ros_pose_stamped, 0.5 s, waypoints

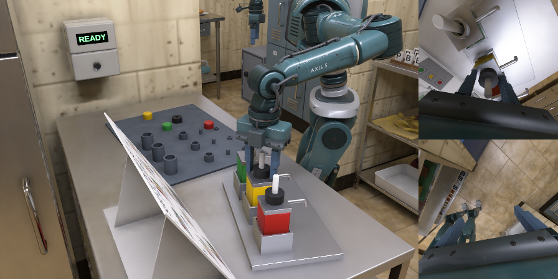R 332 -380 1088, 0 0 -100, 0 -100 0, 110. L 155 695 1024, 0 1 -100, -96 29 0, 48. Base. Camera 74 1440 1475, 24 -86 -45, -97 -25 -2
right_pose: {position: {x: 0.3320, y: -0.3796, z: 1.0880}, orientation: {x: -1.000, y: 0.000, z: 0.000, w: 0.000}}
right_gripper: {position: 0.1100}
left_pose: {position: {x: 0.1549, y: 0.6954, z: 1.0235}, orientation: {x: -0.595, y: 0.804, z: 0.002, w: 0.004}}
left_gripper: {position: 0.0482}
base: {forward: 0.0000, left: 0.0000, turn_left: 0.000}

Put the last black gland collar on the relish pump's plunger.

right_pose: {position: {x: 0.3320, y: -0.3797, z: 1.0880}, orientation: {x: -1.000, y: 0.000, z: 0.000, w: 0.000}}
left_pose: {position: {x: 0.1667, y: 0.6815, z: 1.1023}, orientation: {x: -0.622, y: 0.783, z: 0.002, w: 0.005}}
left_gripper: {position: 0.0574}
base: {forward: 0.0001, left: -0.0001, turn_left: 0.000}
